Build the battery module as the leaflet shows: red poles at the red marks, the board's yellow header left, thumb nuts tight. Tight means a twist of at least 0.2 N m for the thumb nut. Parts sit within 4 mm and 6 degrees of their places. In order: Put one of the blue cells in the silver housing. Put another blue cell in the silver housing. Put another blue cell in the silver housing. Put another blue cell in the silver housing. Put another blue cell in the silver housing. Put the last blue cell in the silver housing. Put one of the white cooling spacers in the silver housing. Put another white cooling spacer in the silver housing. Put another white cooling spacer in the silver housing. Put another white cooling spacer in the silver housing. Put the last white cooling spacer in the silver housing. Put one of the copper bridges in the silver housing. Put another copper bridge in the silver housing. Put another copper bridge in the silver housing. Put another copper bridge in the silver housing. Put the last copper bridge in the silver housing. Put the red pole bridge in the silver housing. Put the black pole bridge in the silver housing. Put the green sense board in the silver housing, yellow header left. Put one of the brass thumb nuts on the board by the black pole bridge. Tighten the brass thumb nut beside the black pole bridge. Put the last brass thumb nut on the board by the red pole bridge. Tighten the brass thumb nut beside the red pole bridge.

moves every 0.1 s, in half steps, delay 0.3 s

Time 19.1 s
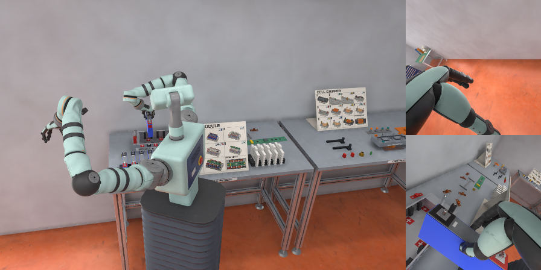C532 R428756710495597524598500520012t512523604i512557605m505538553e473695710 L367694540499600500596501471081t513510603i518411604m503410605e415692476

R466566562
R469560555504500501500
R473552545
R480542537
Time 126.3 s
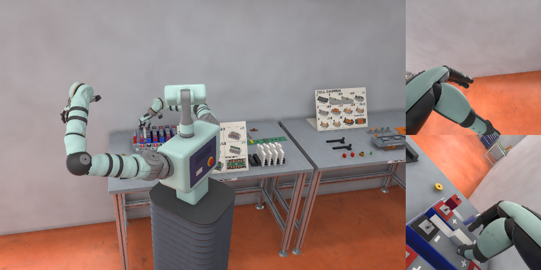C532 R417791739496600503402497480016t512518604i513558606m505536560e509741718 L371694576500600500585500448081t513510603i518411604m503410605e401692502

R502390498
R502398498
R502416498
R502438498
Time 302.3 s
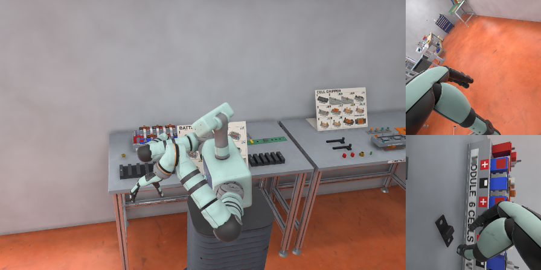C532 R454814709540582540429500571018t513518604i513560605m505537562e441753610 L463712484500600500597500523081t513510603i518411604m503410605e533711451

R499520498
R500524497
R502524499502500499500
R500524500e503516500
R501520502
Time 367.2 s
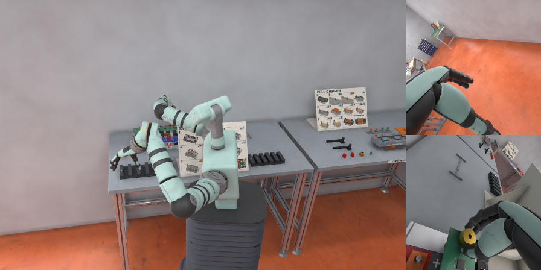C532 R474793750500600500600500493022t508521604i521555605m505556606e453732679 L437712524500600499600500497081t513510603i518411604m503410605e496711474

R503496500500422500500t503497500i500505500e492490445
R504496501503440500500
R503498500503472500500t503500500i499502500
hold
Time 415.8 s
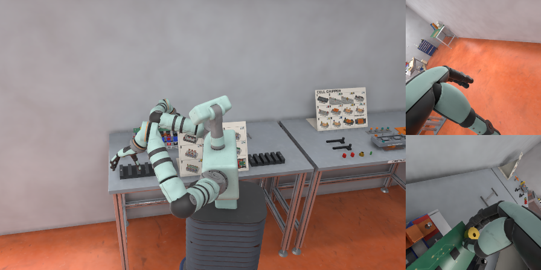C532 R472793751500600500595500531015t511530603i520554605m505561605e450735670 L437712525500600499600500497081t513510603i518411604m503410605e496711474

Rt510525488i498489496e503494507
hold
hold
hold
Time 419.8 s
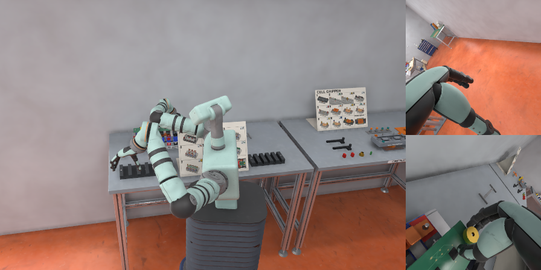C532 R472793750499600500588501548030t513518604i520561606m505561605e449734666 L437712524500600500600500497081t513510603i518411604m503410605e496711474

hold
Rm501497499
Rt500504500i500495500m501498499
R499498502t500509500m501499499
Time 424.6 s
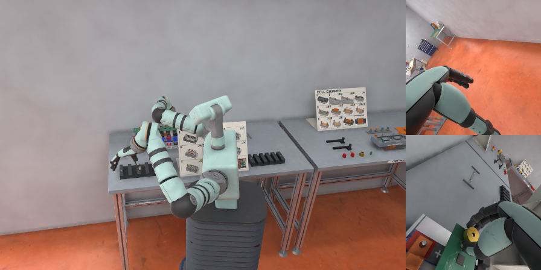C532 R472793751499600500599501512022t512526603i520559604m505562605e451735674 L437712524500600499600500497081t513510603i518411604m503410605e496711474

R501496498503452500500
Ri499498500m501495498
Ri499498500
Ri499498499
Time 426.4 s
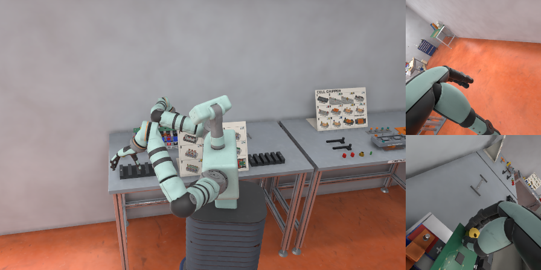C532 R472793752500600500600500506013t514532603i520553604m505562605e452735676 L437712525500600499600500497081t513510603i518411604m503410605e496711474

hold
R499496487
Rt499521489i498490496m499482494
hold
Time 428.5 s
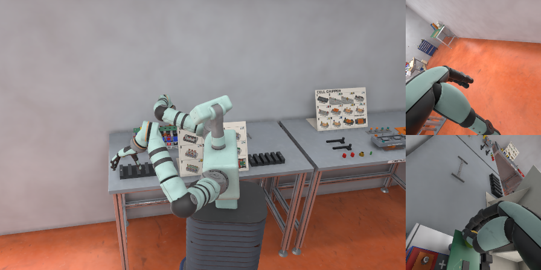C532 R473793752500600501598500482019t517528603i520558605m505561606e454734682 L437712524500600499600500497081t513510603i518411604m503410605e496711474

Rm500497499
hold
Rt501502500m500497499
hold
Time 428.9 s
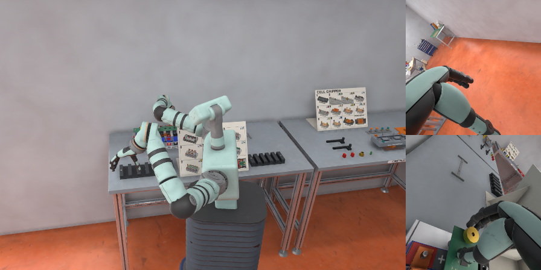C532 R472793751500600501598500482034t511515604i520561605m505563605e454734682 L437712524500600500600500497081t513510603i518411604m503410605e496711474

Rm500497499
hold
hold
Rm500496499
hold
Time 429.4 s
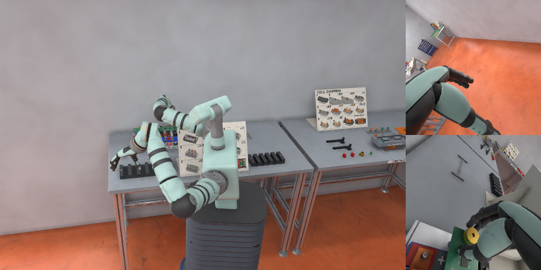C532 R473793751500600501598500482031t512518604i520561605m505562605e454734682 L437712524500600500600500497081t513510603i518411604m503410605e496711474

hold
R498498499499482502500
R498498496499452502500
R496498495500434500500e480512435
R498498496500428500500m501496499
R500498497502426501500
R500498497502426501500m501495499
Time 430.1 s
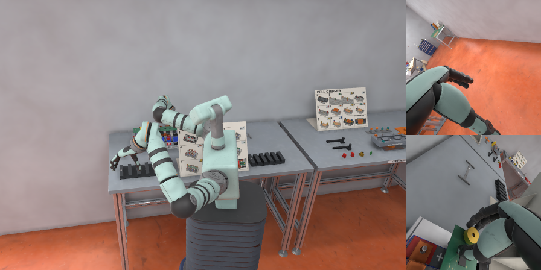C532 R472793751499600500600501505031t512518604i520561605m505562605e451736674 L437712524500600500600500497081t513510603i518411604m503410605e496711474

R500496500501446498500
R500496500501476498500m500495500
R499498502
hold
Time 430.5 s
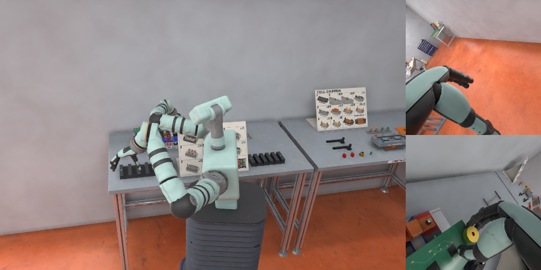C532 R472793750499600499583501556031t512518604i520561605m505561605e449736663 L437712524500600500600500497081t513510603i518411604m503410605e496711474

Rm500495499
Rt500506500i500495500m500497499
Rt500508500i500492500m500498499
Rt501508499i499497500m500494498
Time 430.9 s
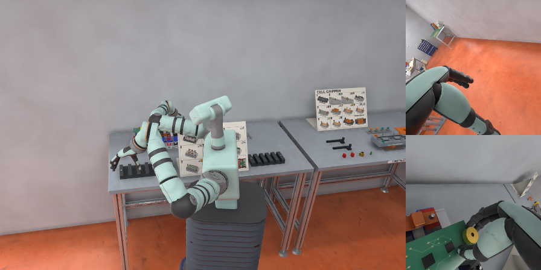C532 R472793750500600500580500560031t512518604i520561605m505561606e449736663 L437712524500600500600500497081t513510603i518411604m503410605e496711474

Rt502516495i499493498m500488496
Rt503524490i498488496m499483494
Rt503523489i498487495m499483493
Rt503524489i498485496m499480493
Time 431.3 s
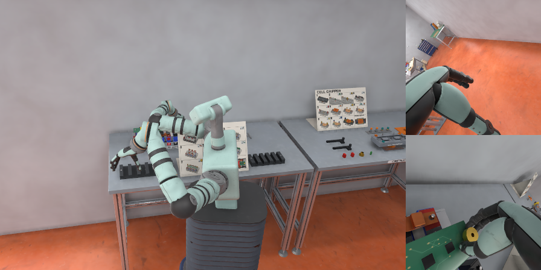C532 R472793750500600500580500560020t513526604i520558605m505560605e449736663 L437712524500600500600500497081t513510603i518411604m503410605e496711474

Rt502523490i498486496
R502496497499514502500t500521491m501479492
R502498497499538502500i498489496e502500521
R502498497500552500500t499523490i498488496m500477491
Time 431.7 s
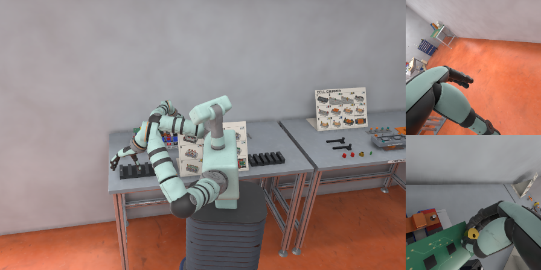C532 R472793751500600500580500560014t516530602i520553604m504560606e449737663 L437712524500600499600500497081t513510603i518411604m503410605e496711474

R501498496500554500500
R502498494500556500500
R503498492499556502500t503524489i498491497m498475490e512486545
R504498491499556502500e516480548
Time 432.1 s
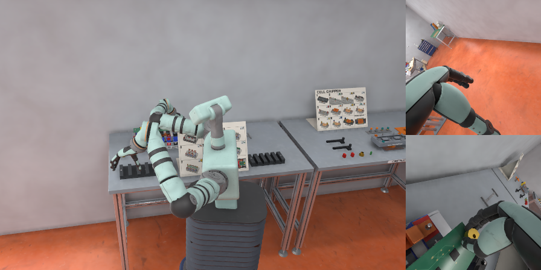C532 R472793751500600500595500531013t512530603i520551604m506561606e450737669 L437712525500600499600500497081t513510603i518411604m503410605e496711474

R502498490499556502500t507524489i498493498m498474489
R500496486499542502500t503522489i498493497m498477491
Rt503520490m500478491
R498496486499506502500i498495498m505479492
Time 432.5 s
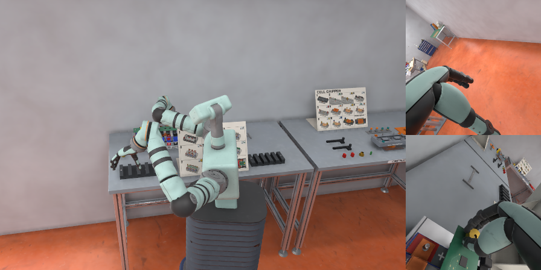C532 R472793752500600500599500490010t513532603i520547603m505561607e453734680 L437711525500600499600500497081t513510603i518411604m503410605e496711474

Rt501518491
R500492486t501516492i498496498
Rt501515493m500479491
Rt501514494m500479492
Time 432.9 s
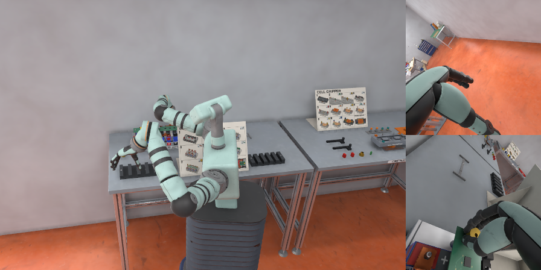C532 R472794752499600500598501482008t515534602i520547603m505562608e454733682 L437712525500600499600500497081t513510603i518411604m503410605e496711474

Ri498496499
hold
hold
R502494494500500500500
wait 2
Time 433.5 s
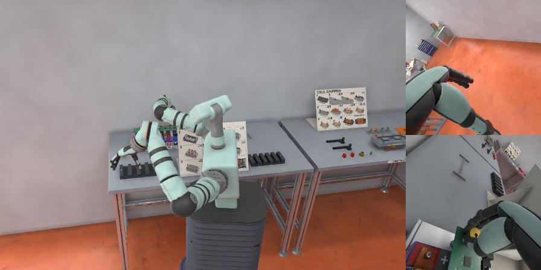C532 R472794752499600500598501482009t514533602i520548603m506561608e454733682 L437711525500600499600500497081t513510603i518411604m503410605e496711474

hold
R502496497500500500500
hold
hold
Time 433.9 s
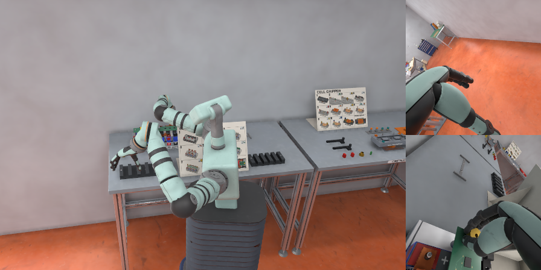C532 R472794752499600500598501482008t514533602i520547603m506561608e454734683 L437712525500600499600500497081t513510603i518411604m503410605e496711474

Rt498511495i500498499m499482492
hold
R502496497
hold
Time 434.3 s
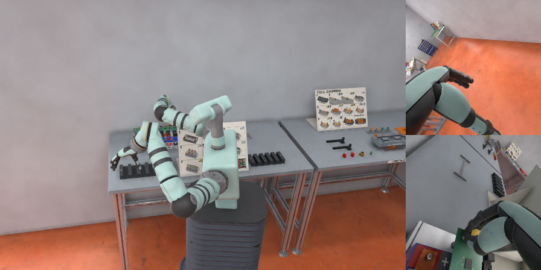C532 R473794753499600500598501482004t516536601i519546603m506559607e454734683 L437712525500600499600500497081t513510603i518411604m503410605e496711474

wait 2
Rt498507497i499500500m499490496
Rt500501500i499500500m500498500
Rt500499500i500501500m500501500
Rt500498500i501502500m500501500
Rt500498500i501502500m500501499
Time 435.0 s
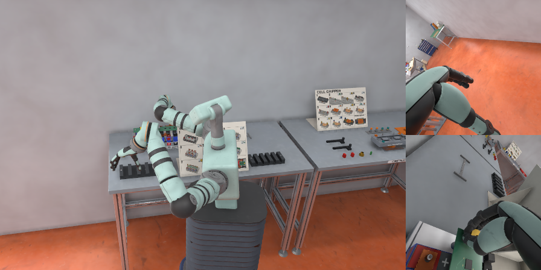C532 R473794753499600500598501482005t516535602i519546603m505560608e454734683 L437712524500600499600500497081t513510603i518411604m503410605e496711474

Rt500497500i500503500m500502499
Rt498489502i501510502m500504499
Rt497485502i501514503m500503498
Rt496483502i501516503m500500498
R501498498t495484502i500508502m500497499
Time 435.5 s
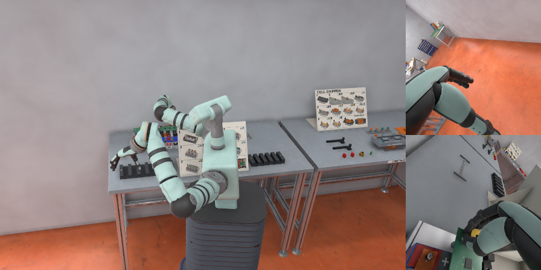C532 R473794753499600500598501482010t517532602i520548602m505562607e454734683 L437712524500600500600500497081t513510603i518411604m503410605e496711474

Rt496488501i499501500
Rt497492501
Rt498495500
Rt498498500i500499500m500498499
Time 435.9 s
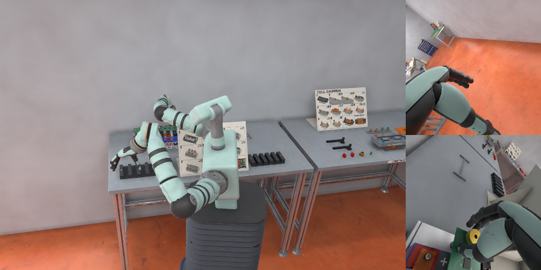C532 R473794752499600500598501482035t513516604i521563606m505563605e454734683 L437712524500600500600500497081t513510603i518411604m503410605e496711474

Rt499500500m500497499
Rt499501500
Rt500503500
Rt500504500
Rt500505500m500497499
Rt501506500
R501498498t501506500m500496499
R499496492498502499500t501507500
R496488488
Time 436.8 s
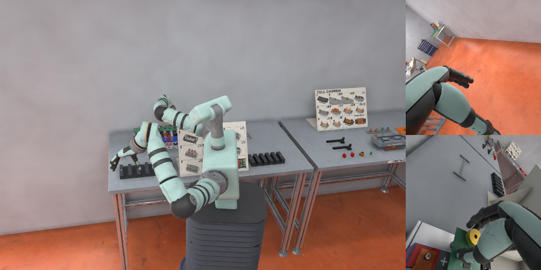C532 R473793752499600500598501482036t511513605i520560605m506562605e454734683 L437712524500600500600500497081t513510603i518411604m503410605e496711474

R497468490m499495499
R497446493500498500500t501500500
R490424493500488500500t500498500
R476414488500476500500m500501500e499456470
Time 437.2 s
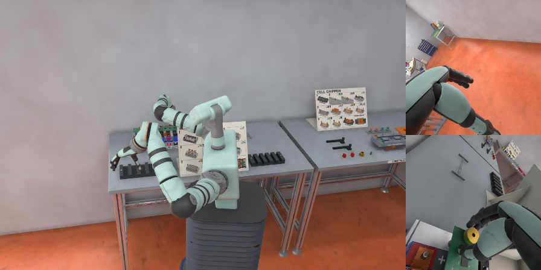C532 R472792751499600500598501482030t512519605i520561605m506562606e454732682 L437712524500600499600500497081t513510603i518411604m503410605e496711474

R453426477500468500500e497458456
R431446466501462498500m500503501
R415472460501458498500
R408494457500456500500
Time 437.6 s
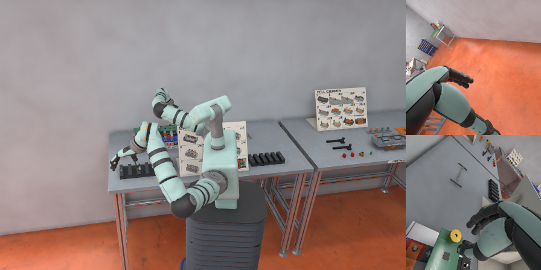C532 R467776749499600500600501494029t513518605i520561605m505558605e453723675 L437712524500600500600500497081t513510603i518411604m503410605e496711474

R407508459499452502500e491512447
R408512460499448502500e493514451
R409512458500448500500e495514455
R409512458500446500500
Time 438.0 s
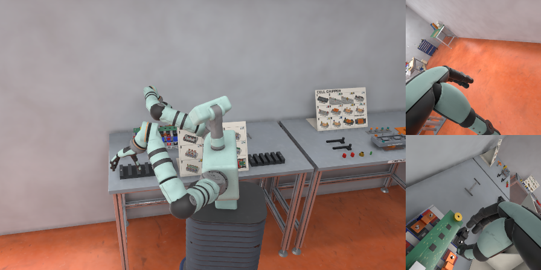C532 R448772740500600500596500527030t512518605i520561605m505561605e451724662 L437712524500600500600500497081t513510603i518411604m503410605e495711474

R409512458499444502500
R408514457499444502500
R408514457500444503500
R411516457500446503500e499514480
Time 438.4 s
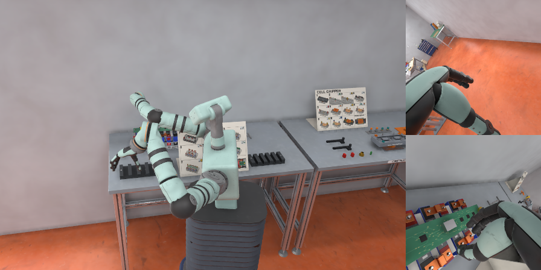C532 R426775731500600500577500564030t512518605i520561605m505561605e450728652 L437712524500600500600500497081t513510603i518411604m503410605e496711474

R414520452500446503500
R420526447500448503500
R432536440499450502500
R444546437499452502500
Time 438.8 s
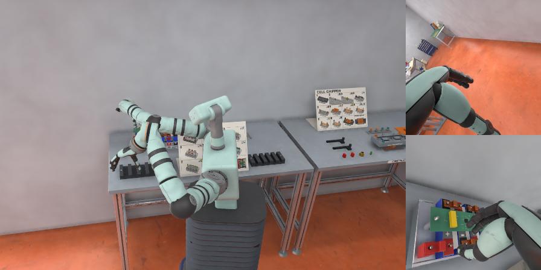C532 R405779721500600500543500590030t512518605i520561605m505561605e449732646 L437712524500600500600500497081t513510603i518411604m503410605e496711474

R458562441500458503500e505532465
R473572452500464503500
R487574469499470502500
R496568485499476502500
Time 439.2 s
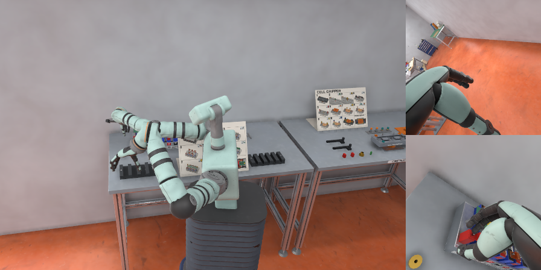C532 R390789707500600500506500600030t512518605i520561605m505561605e450738639 L437712524500600500600500497081t513510603i518411604m503410605e496711474

R499558494499482502500e501524498
R501546498500488500500e499518504
R502536501e500520507
R503526502499498502500
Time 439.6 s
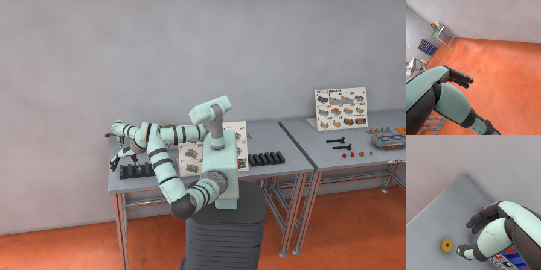C532 R387805701500600500485500599030t512518605i520561605m505561605e451746635 L437712524500600500600500497081t513510603i518411604m503410605e496711474

R503510502
hold
hold
hold
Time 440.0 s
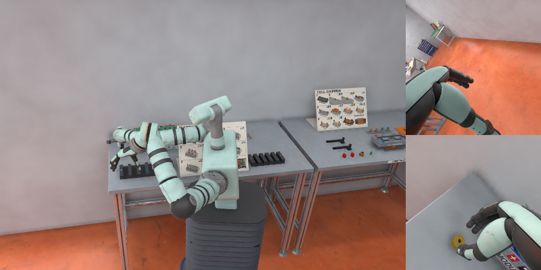C532 R387813701499600500481500598030t512518605i520561605m505561605e450748636 L437712524500600500600500497081t513510603i518411604m503410605e496711474

R502498501
R503498502
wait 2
R505508506i500501500
R508520510t500496500i500504500m500504500
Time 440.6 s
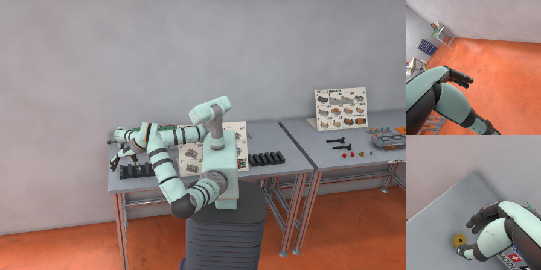C532 R387813701499600500481500598030t512518605i520561605m505561605e450748636 L437712524500600500600500497081t513510603i518411604m503410605e496711474

R506528509
R504528508501500498500
R504526505
R503520502
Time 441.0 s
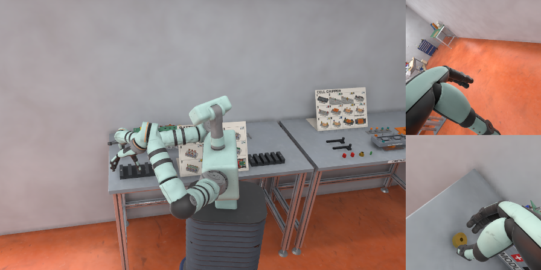C532 R387817702499600500481500598035t512516605i520563605m505563606e450751637 L437712524500600500600500497081t513510603i518411604m503410605e496711474

R503512502
hold
hold
hold
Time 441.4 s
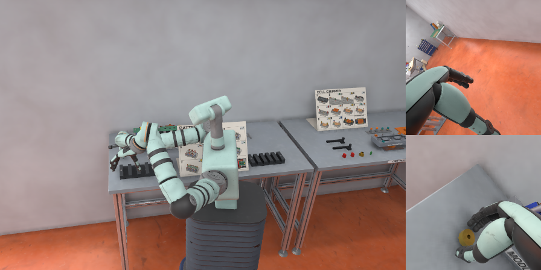C532 R388822702500600500481500598038t512514605i520564605m505564606e451755638 L437712524500600500600500497081t513510603i518411604m503410605e496711474

Rt500507500i500495500m500495500
hold
Ri500495500m500494500
Rt500505500i500495500m500494500
Rt500505500i500495500m500494500
Rt500505500i500495500m500494500
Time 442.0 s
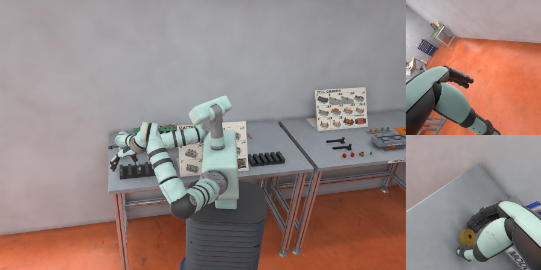C532 R388822702500600500481500598029t512519605i520560605m505561606e451755638 L437712524500600500600500497081t513510603i518411604m503410605e496711474

Rt500500499i500495500m500499500
Rt500502499i500499500m500498499
Rt501507498i500498499m500496498
Rt501512498i499497499m500495498
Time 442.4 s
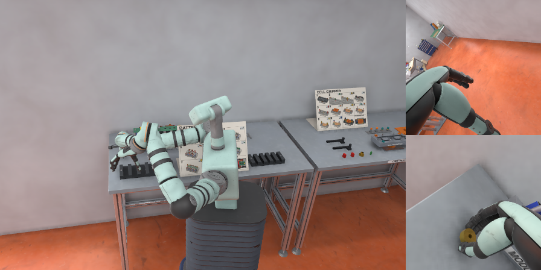C532 R388822703500600500481500598021t513522605i520556606m505556606e451755638 L437712524500600500600500497081t513510603i518411604m503410605e496711474

Rt501514497i499495499m500494498
Ri499495499
Rt501512497
Rt501511497
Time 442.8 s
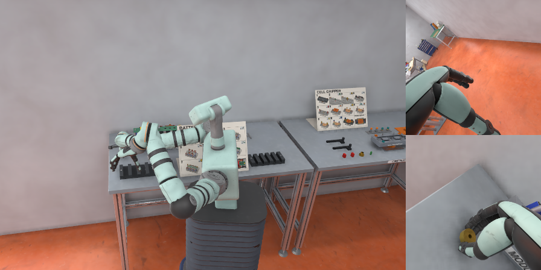C532 R388822702500600500481500598020t513523605i520555605m505555606e451755638 L437712524500600500600500497081t513510603i518411604m503410605e496711474

hold
hold
R504482501
R503464502
R505448506
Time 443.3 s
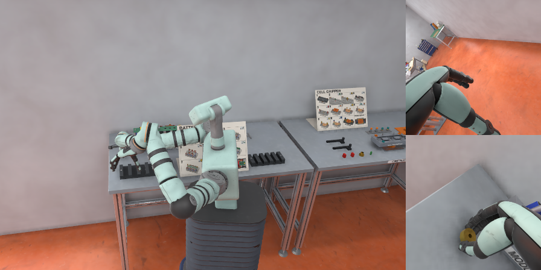C532 R388822702500600500481500598019t513524605i520555606m505556606e451755638 L437712524500600500600500497081t513510603i518411604m503410605e496711474

R508436513e496460499
R512420521e496448502
R514408529e498442506
R516400536
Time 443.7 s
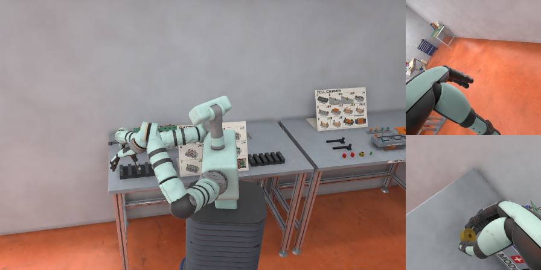C532 R388812704500600500481500598019t513524605i520555606m505556606e450748637 L437712524500600500600500497081t513510603i518411604m503410605e496711474

R521398539
R523400548
R526412557500502500500e501448533
R533448572e499464543
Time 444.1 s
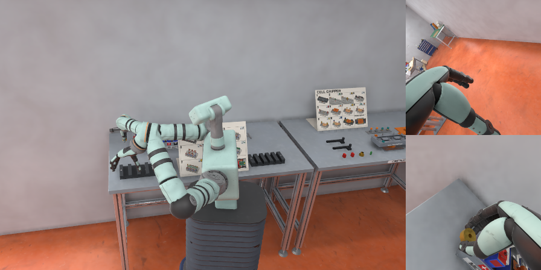C532 R392791711500600500480500598019t513524605i520555606m505556606e450734638 L437712524500600500600500497081t513510603i518411604m503410605e496711474

R537486582e496484551
R533518575
R525538559
R519538543
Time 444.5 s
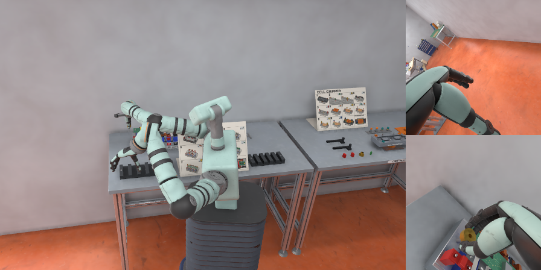C532 R398779726500600500481500598019t513524605i520555606m505556606e450726647 L437712524500600500600500497081t513510603i518411604m503410605e496711474

R517528529
R510514514
hold
R504498501
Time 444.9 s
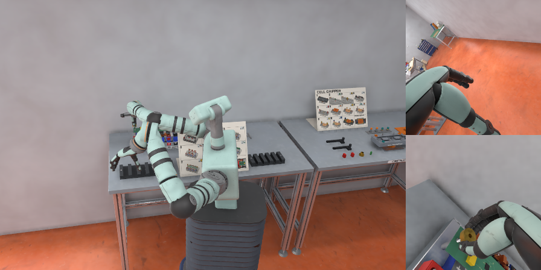C532 R402787736500600500481500598019t513524605i520555606m505556606e449730653 L437712524500600500600500497081t513510603i518411604m503410605e496711474

hold
hold
R501504498
R501510498
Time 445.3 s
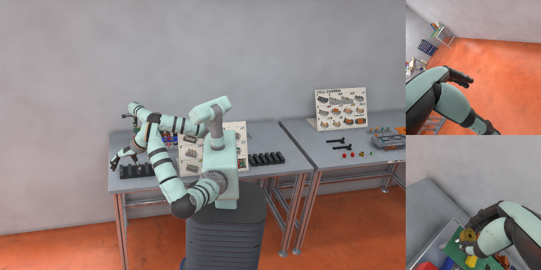C532 R403788737500600500481500598019t513524605i520555606m505556606e449730654 L437712524500600500600500497081t513510603i518411604m503410605e496711474

R501508498
R503504500
R502504501
R502504501
